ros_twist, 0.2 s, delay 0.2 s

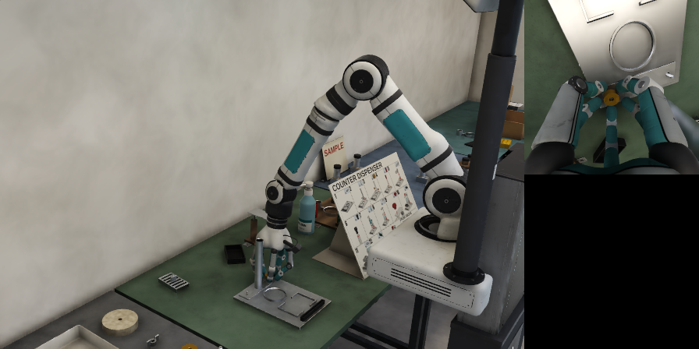R 491 160 33, 0 17 -99, 94 34 6, 34, tips 0 -25 147, 24 -8 147, 15 20 147, -15 20 147, -24 -8 147. Base. Camera -383 1390 943, 55 -75 -37, -80 -60 3

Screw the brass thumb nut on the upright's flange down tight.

twist: {linear: {x: 0.000, y: -0.001, z: 0.004}, angular: {x: -0.01, y: 0.01, z: 0.05}}
gripper: {position: 0.007}
thumb: {thumb_x: 0.000, thumb_y: 0.007, thumb_z: 0.000}
index: {index_x: -0.015, index_y: 0.006, index_z: 0.001}
middle: {middle_x: -0.013, middle_y: -0.016, middle_z: 0.000}
ring: {ring_x: 0.013, ring_y: -0.014, ring_z: 0.001}
little: {little_x: 0.015, little_y: 0.006, little_z: 0.000}
cmd_vel: {linear: {x: 0.000, y: 0.000}, angular: {z: 0.00}}
